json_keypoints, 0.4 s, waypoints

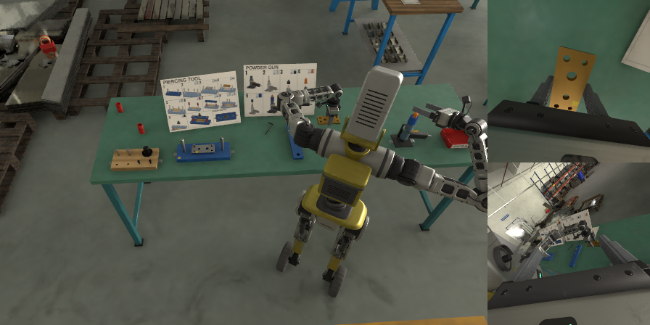R 290 -181 500, 37 91 -20, 83 -42 -37, 110. L 488 212 74, 0 0 -100, 86 51 0, 56. Base. Camera -999 -29 1518, 54 29 -79, 46 -89 -1
{"right": {"points": [245.8, -290.2, 524.9, 235.9, -154.0, 524.2, 344.0, -208.5, 476.7]}, "left": {"points": [488.3, 212.2, 193.8, 520.6, 231.0, 73.7, 455.3, 192.7, 74.0]}, "base": [0.0, 0.0, 0.000]}

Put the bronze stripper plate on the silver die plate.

{"right": {"points": [243.9, -290.8, 525.1, 234.1, -154.6, 524.5, 342.2, -209.1, 477.1]}, "left": {"points": [488.0, 210.9, 196.5, 516.4, 227.2, 76.5, 459.7, 193.9, 76.6]}, "base": [-40.8, 1.0, -0.068]}
